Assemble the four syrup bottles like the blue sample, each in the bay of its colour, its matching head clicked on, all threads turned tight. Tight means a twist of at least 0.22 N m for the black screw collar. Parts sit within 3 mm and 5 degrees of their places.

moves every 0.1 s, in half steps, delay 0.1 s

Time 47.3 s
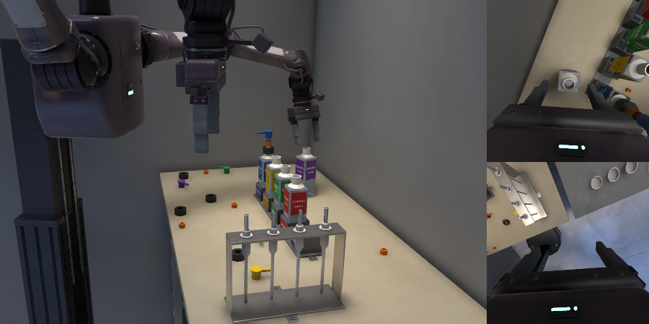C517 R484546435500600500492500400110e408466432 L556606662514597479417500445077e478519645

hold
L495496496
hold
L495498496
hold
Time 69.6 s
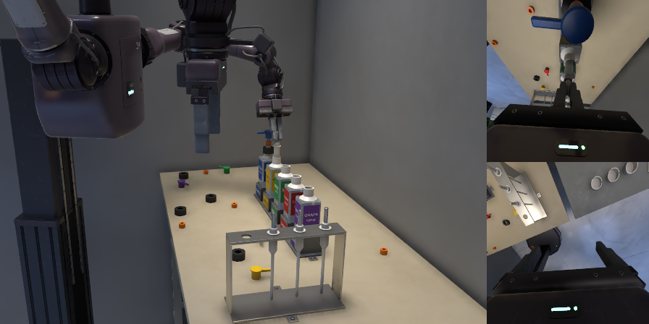C517 R484546435500600500492500400110e409466432 L526597626511587452598500522008e446515667

L498530499
L498522499
L496516499
L496508499
hold
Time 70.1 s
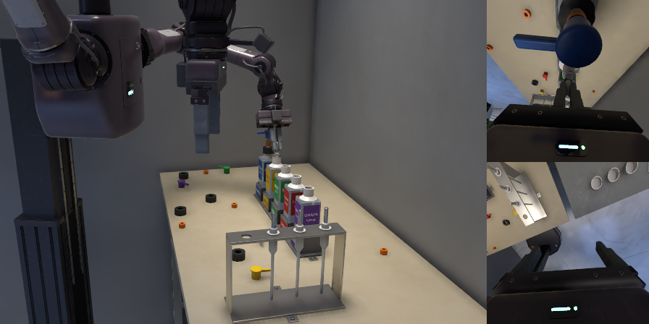C517 R484546435500600500492500400110e409466432 L526603626511587452597500522008e447516667

hold
L498500499500500500518
hold
hold
hold
hold
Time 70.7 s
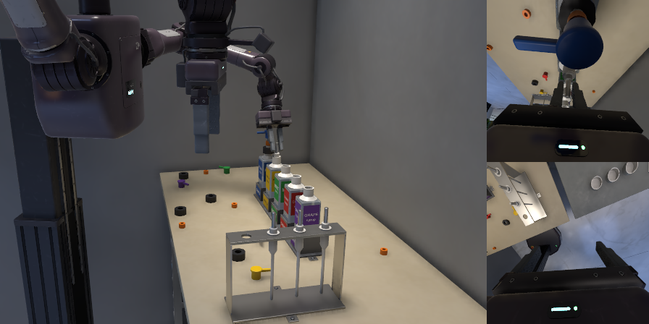C517 R485546435500600500492500400110e409466432 L526603626511587452597500522026e447516667

hold
L496488499
L496472499
L497450497
L497426495
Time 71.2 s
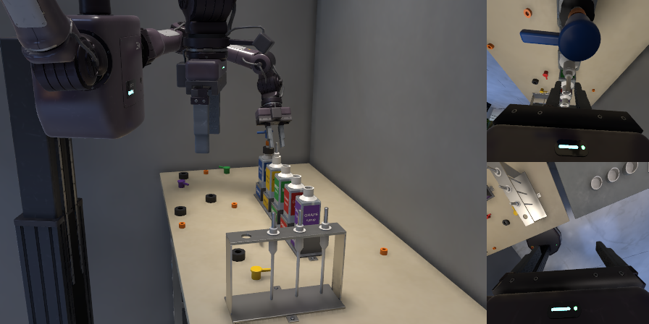C517 R484546435500600500492500400110e409466432 L526598626511587452597500522026e445516667

L497416478
L496422448
L493440422
L493458405
L493470399
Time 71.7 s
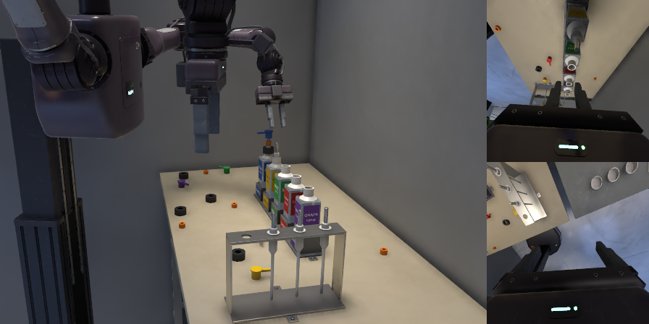C517 R484546435500600500492500400110e409466432 L525579608511587453597500522026e446513667

L491478396
L490484394
L490486394
L490490394e548478474
L492492394498500499500
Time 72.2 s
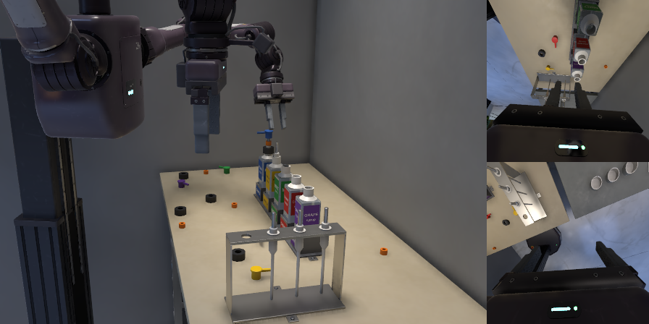C517 R484546435500600500492500400110e409466432 L523576582511587453597500522026e456509662

L492492394
L491494396
L491494396
L491496396e560480444
L489498396
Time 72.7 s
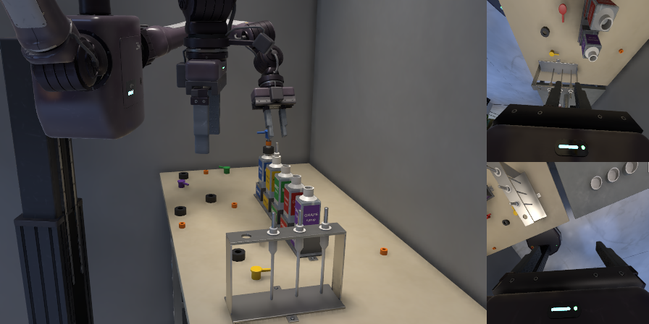C517 R484546435500600500492500400110e409466432 L521575552511587452597500522026e472504648

L491498396
L491500396498500499500
L491500396e551494420
L491502398e546496416
L491504398e540496408
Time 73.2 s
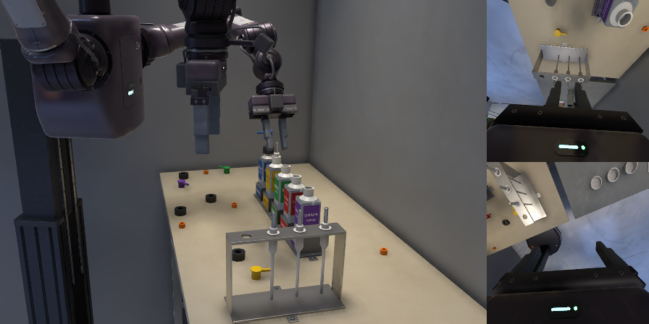C517 R484546435500600500492500400110e408466432 L519575523511587452597500522026e487502627

L491508398e534502406
L491510398e529506404
L492516401e523512402
L491524403498500499500e517518402
L491540415e511526413
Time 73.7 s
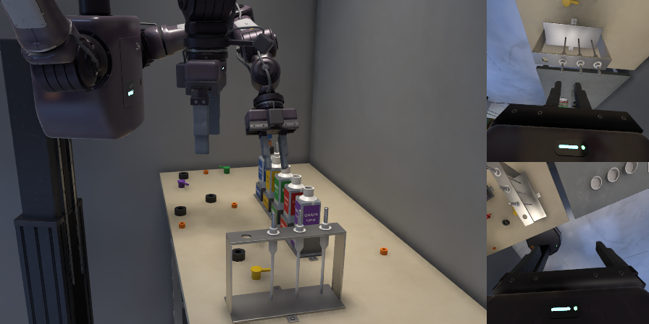C517 R484546434500600500492500400110e408466432 L516581492511587452597500522026e494504600

L495554437
L496554465
L497542489
L497524501
L498508506
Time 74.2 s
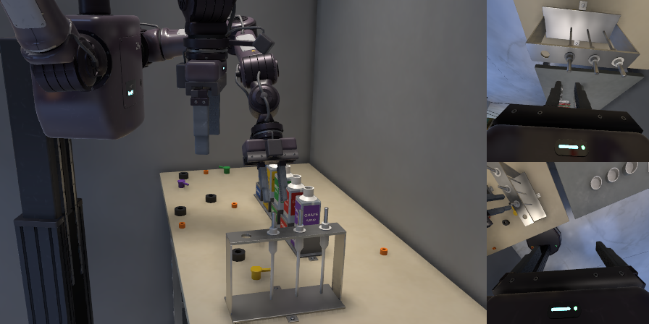C517 R485546435500600500492500400110e408466432 L516592484511587451597500522026e495511590

hold
hold
hold
hold
hold
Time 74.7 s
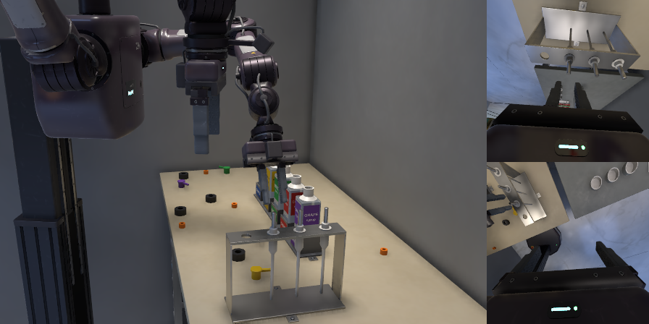C517 R484546434500600500492500400110e408466432 L516592485511587451597500522026e495512590

L498498506
hold
hold
hold
L496506505
L496514507
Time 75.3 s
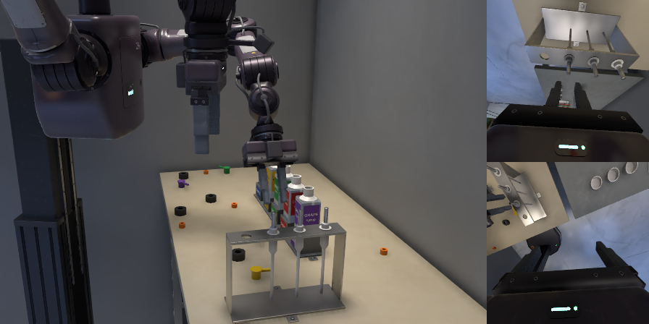C517 R484546434500600500492500400110e408466432 L515593485511587451597500522026e495512590

L496520507
L497524503
L499528502
L499530502
L497526503e500508494
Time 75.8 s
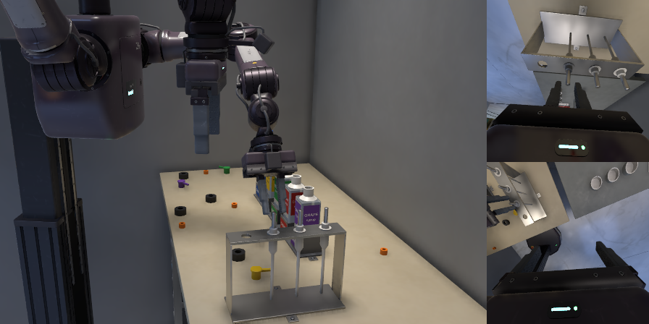C517 R484546434500600500492500400110e408466432 L516600486511587451597500522026e495516590

L497522503
L497516503
L497514503
hold
hold
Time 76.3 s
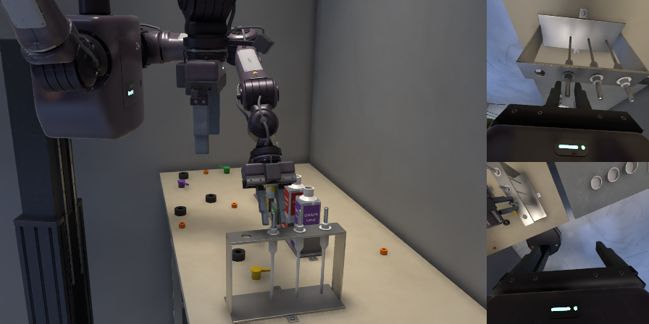C517 R484546435500600500492500400110e408466432 L515605486511587451597500522026e495518589

hold
L499498502500500500474
hold
hold
hold
hold
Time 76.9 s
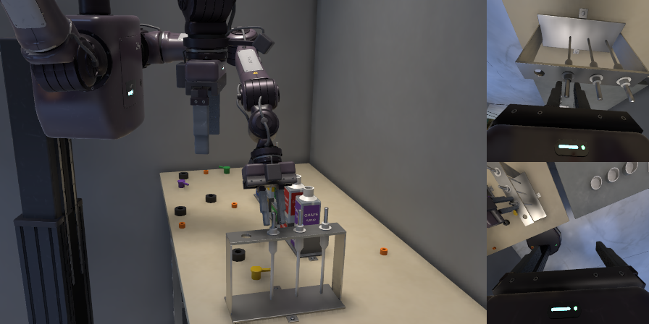C517 R484546434500600500492500400110e408466432 L515605486511587451597500522009e495518589

hold
hold
hold
L497488503
L497472503
L497450501
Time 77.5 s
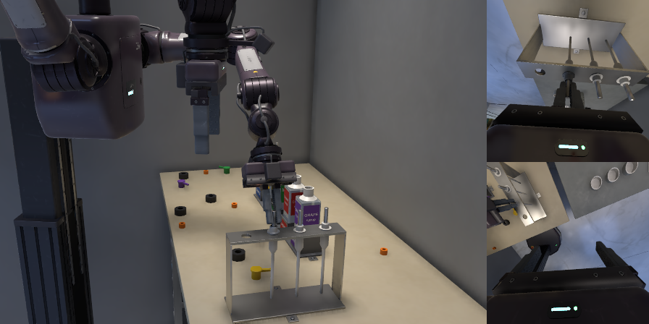C517 R484546434500600500492500400110e408466432 L515601486511587451597500523008e495517590

L497430501
L499416504
L497410503e494452506
L497410501e491450501
L499412502e491454503
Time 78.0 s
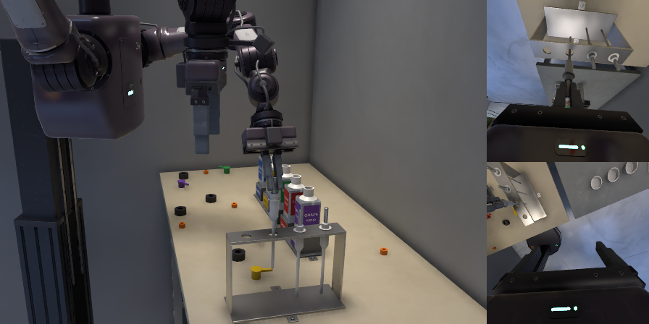C517 R484546435500600500492500400110e408466432 L515580486511587451597500522008e494505592

L497410501e489458501
L497410503e487456500
L499410508e487458502
L501408517e486460510
L502420540e486464531
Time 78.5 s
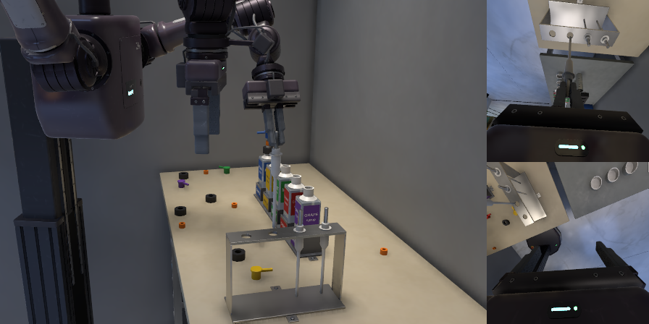C517 R484546434500600500492500400110e408466432 L516555487511587451597500522008e490493594

L506438571e487474559
L509458595e487488580
L512476607e485498587
L511486609e483506587
L512494607e479510586
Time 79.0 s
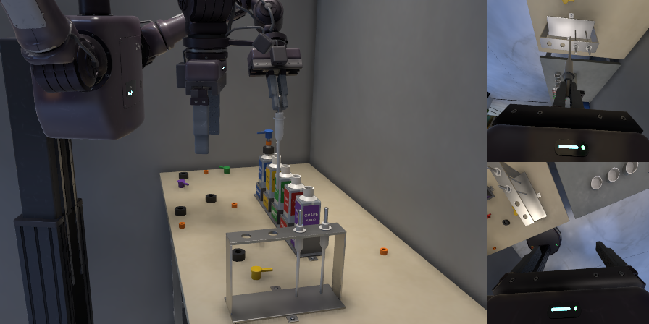C517 R485546435500600500492500400110e408466432 L519545512511586451597500522008e486490617

L512498607e472510581
L512500607
L511502609
L511504609
L511504609
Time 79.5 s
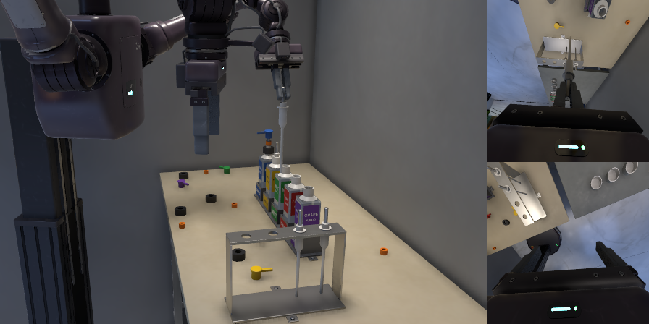C517 R484546435500600500492500400110e408466432 L523545541511586451597500522008e477494639

L511506609e456514559
L512506607e453512554
L512508607
L512510607
L512512607
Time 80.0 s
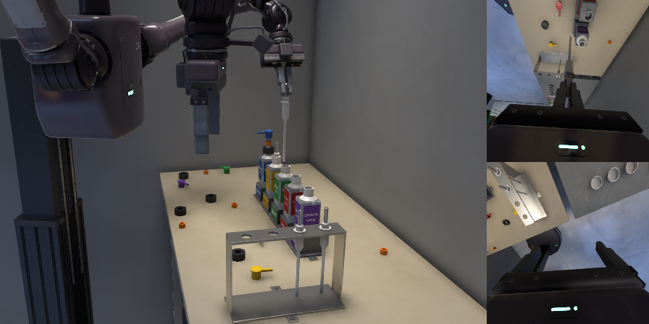C517 R484546435500600500492500400110e408466432 L528548573511586451597500522008e464499654

L512514607
L513516605e467510525
L511524598e469498517
L508530587
L505534563
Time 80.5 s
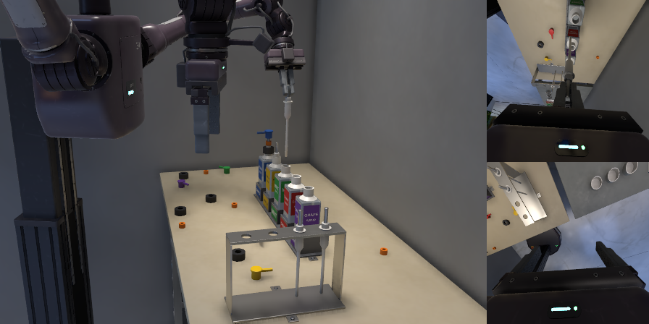C517 R484546435500600500492500400110e408466432 L532555600511586451597500522008e455503661

L502532532
L501520509
L498508499
hold
hold
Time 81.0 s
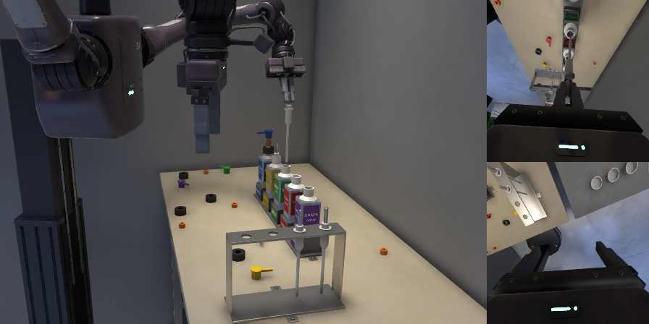C517 R485546435500600500492500400110e409466432 L532559602511587451597500522008e454505662

hold
hold
hold
L499498497
hold
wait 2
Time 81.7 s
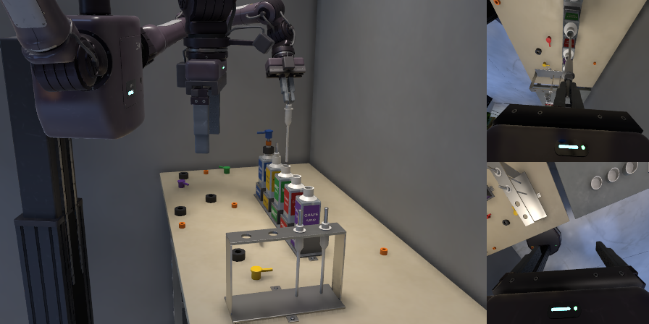C517 R484546435500600500492500400110e409466432 L532559602511587451597500522008e454505662

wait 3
L496504501
L495512503
L495522503
L497530501
L498544499
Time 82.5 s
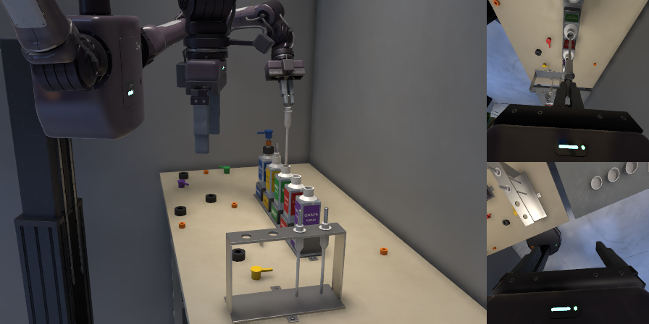C517 R484546435500600500492500400110e409466432 L532563602511587451597500522008e454506662

L498558499
L496578501
L496592501e507516498
L497594501
L498588499
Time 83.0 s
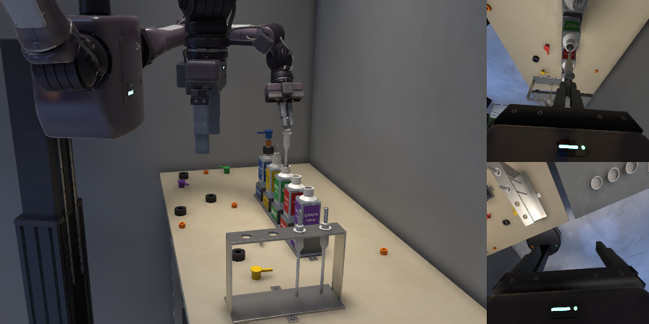C517 R484546435500600500492500400110e409466432 L532585602511587451598501522008e454511663

L498574499
L497558501
L497542501
L498530499
L498522499
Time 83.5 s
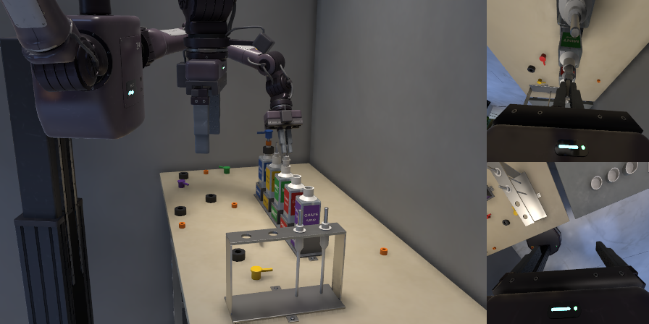C517 R484546435500600500492500400110e408466432 L532601602511587451597500522008e457516662

L496516499
L496508499
L498500499
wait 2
L498500499500500500518
hold
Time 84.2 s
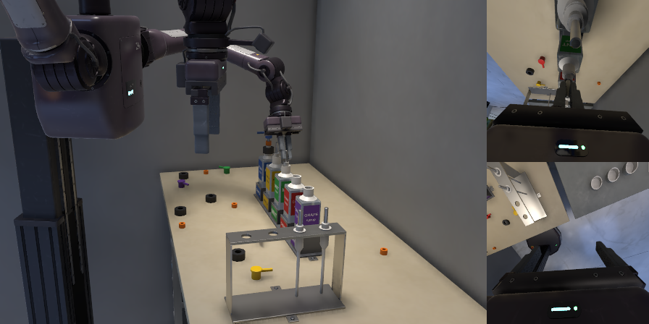C517 R484546435500600500492500400110e409466432 L532603602511587451597500522008e457516662

hold
hold
hold
hold
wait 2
L497490501
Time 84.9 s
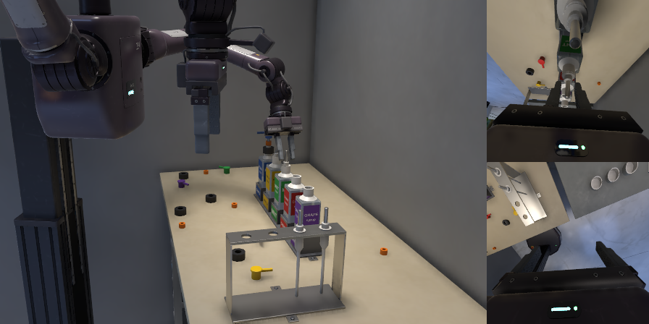C517 R484546435500600500492500400110e408466432 L532603602511587451597500522026e457516662

L497474501
L499452497
L497428495
L497416482e499472497
L497418457
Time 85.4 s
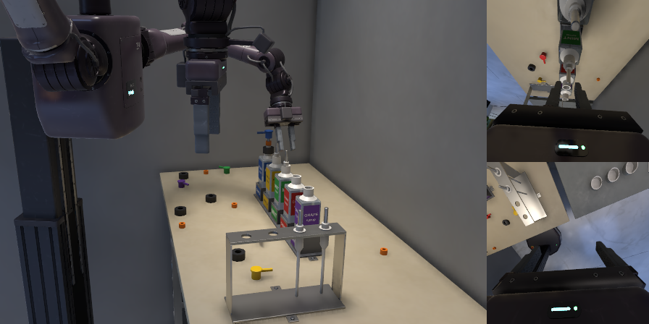C517 R484546435500600500492500400110e408466432 L532591602511587451597500523026e455513663

L497434430
L497456411
L498470401
L497478398
L498482396e550482462
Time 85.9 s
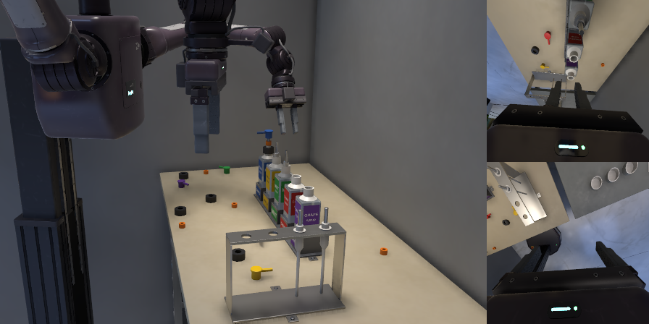C517 R485546435500600500492500400110e409466432 L532577577511587452597500522026e464508656

L497488398e553482454
L495490398e554488448
L498492396e554488444
L498494396
L498496396
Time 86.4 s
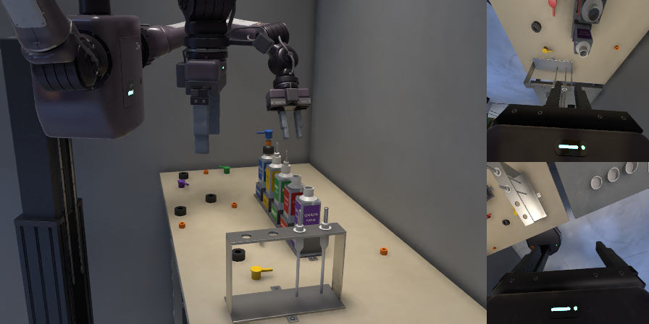C517 R484546435500600500492500400110e408466432 L531575548511587452597500522026e478504641

L499498399
L497498398e544494422
L496500400e539494418
L498502401e536500415
L496506400e531504411
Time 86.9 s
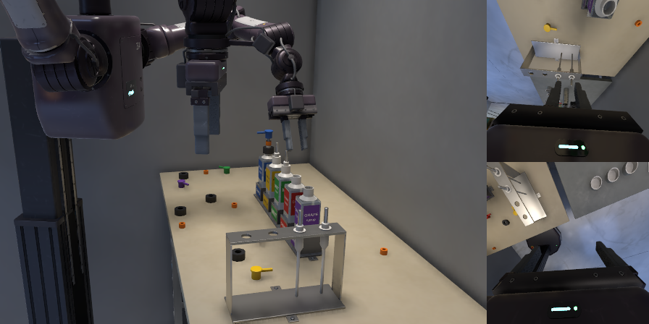C517 R484546434500600500492500400110e408466432 L531575519511587452597500522026e490503620

L496510400
L498518403
L499526405
L498542422
L497558444e505532439
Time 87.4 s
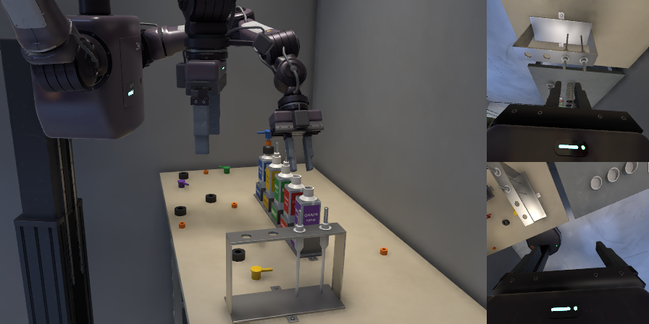C517 R484546434500600500492500400110e408466432 L530581494511587452597501522026e494508595

L497556472e503530459
L498540493e502524482
L499522502
L499508504
L497500503
